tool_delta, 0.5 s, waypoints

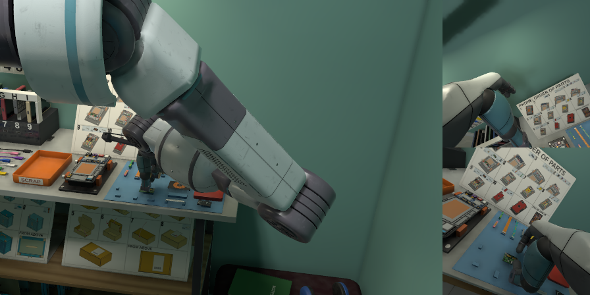R -150 681 1184, 0 100 -1, 19 0 98, 9, tips 24 37 133, 26 79 135, 9 54 93. L -343 198 1368, 0 100 0, -2 0 -100, 119, tips 22 14 152, 30 -130 154, 6 -130 154. Camera 707, 3 42 91, 100 -7 0

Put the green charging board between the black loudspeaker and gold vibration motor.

R506499510499499500501t500499500i500500500m500500500 L500500500
